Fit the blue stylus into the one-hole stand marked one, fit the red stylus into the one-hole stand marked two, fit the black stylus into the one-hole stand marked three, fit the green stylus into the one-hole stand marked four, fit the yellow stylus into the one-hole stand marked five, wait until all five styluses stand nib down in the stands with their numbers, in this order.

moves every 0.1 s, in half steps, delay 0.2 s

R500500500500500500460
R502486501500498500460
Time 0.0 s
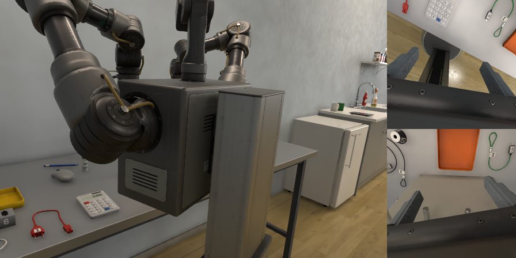C513 R481561561500600500447500415110e541470554 L445554470500600500553500585110e408467421

R506466502501492503460
R513442505502486505460
R520418508504480506460
R526410515504474506460
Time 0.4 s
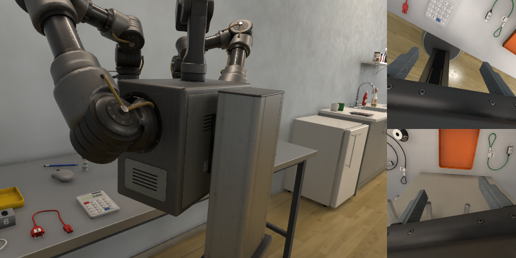C513 R482556561499600500450500413085e543469552 L445554471500600500553500585110e408467421

R531412519503470508468
R535422525503466508500
R538436528502466505500
R539450531500466504500
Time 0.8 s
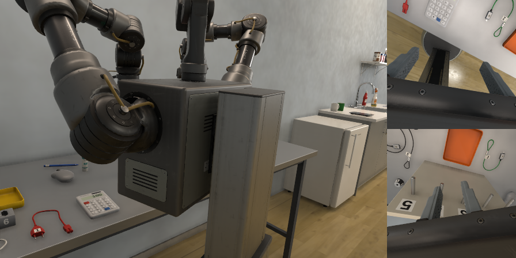C513 R488537565492600502469500405031e553464544 L445554470500600500553500585110e408467421

R537462530500466504500
R539470531502466505500
R540478534503466503500
R539488531501468503500
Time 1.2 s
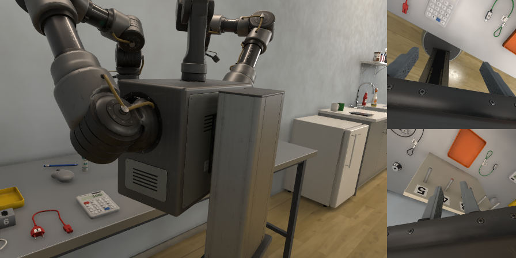C513 R497527572487599500495500400031e560462538 L445554470500600500553500585110e408467421

R534494527499472502500
R526496521499478502500
R518498514500486500500
R510500506500492500500
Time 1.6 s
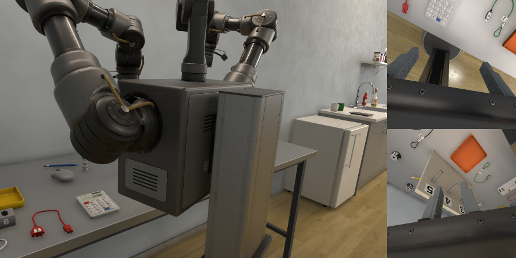C513 R505524578485599497518500402031e562462535 L445554470500600500553500585110e408467421

R504500501
hold
hold
R500500500
B499500504
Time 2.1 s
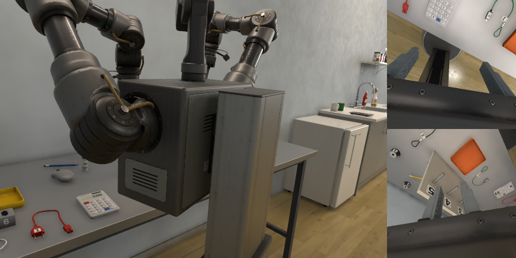C513 R507524579484599496523500403031e562461535 L445554470500600500553500585110e408467421

B499500512
B498500521
R496498499 B497500528
L497500497 B496500535
B495500542
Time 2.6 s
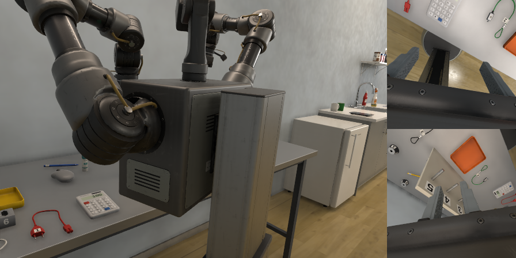C513 R503524579484599495526500403031e559461537 L444554468500600500550500586110e408467417

B494500549
R499500497 B493500555
B493500561
B492500565
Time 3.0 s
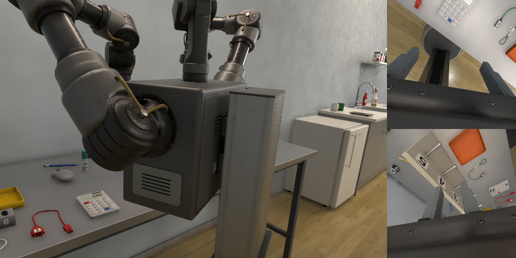C513 R481524576485599493540500408031e541461542 L440554457500600500537500593110e413467399

R498498499 B492499570
B491499574
R499498497502498501500 B491499577
B491499580
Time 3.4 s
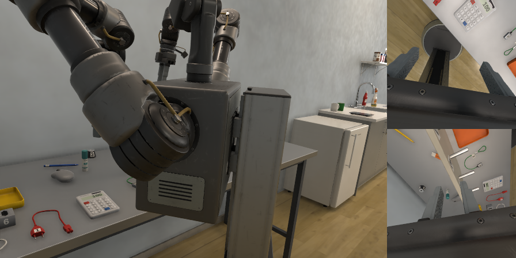C513 R457524567487599491555500417031e524461545 L437554443500600500520500598110e419467384

R501500498500500500500 B491499581
L501500498 B490499582
B490499582
B490499583
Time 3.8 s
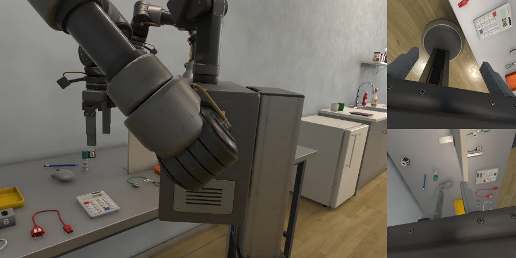C513 R426524549489599488574500433031e497461544 L437554424500600500496500600110e434467362

B490499581
B491499578
B491499575
B491499573
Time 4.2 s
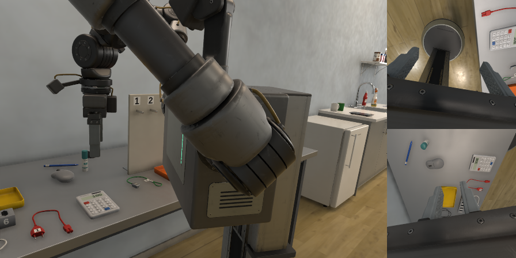C513 R398524520493599486590500456031e464461533 L443554403500600500469500595110e460467341

B492499567
B493499563
R501498503 B494499558
B494499553
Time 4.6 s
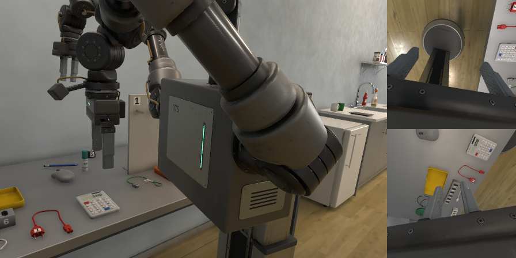C513 R384524496496599485597500474031e449461523 L451554389500600500451500587110e476467333

B495499545
B495500539
R501500503 B496500531
L499500502 B497500525
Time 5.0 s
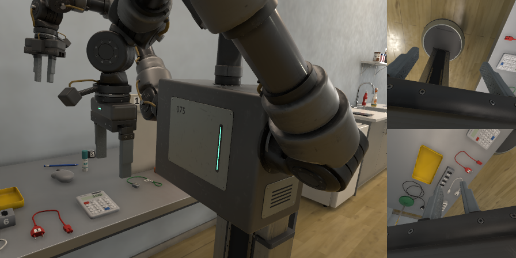C513 R376524474499599484600500490031e436461511 L459554379500600500437500578110e493467328

B499500517
R501502503 L497500501 B499500509
hold
hold
